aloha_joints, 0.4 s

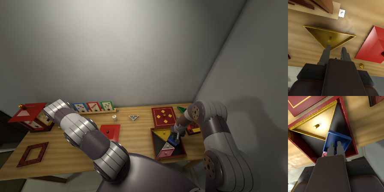R joints -20 37 31 96 -1 16 7, 402 -62 118, 0 -1 -100, 25 -97 1, 11. L joints 79 65 7 69 0 38 -51, 157 680 102, 0 -1 -100, 47 -88 1, 37. Torso joints 776. Base. Camera 16 35 894, 65 27 -71, 38 -92 0
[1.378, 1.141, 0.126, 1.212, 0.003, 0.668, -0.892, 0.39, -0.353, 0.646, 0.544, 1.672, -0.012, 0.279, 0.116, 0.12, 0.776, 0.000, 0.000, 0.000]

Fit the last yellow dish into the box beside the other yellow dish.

[1.403, 1.276, 0.069, 1.042, -0.002, 0.753, -0.913, 0.39, -0.352, 0.646, 0.544, 1.672, -0.012, 0.280, 0.116, 0.00, 0.776, 0.000, 0.000, 0.000]
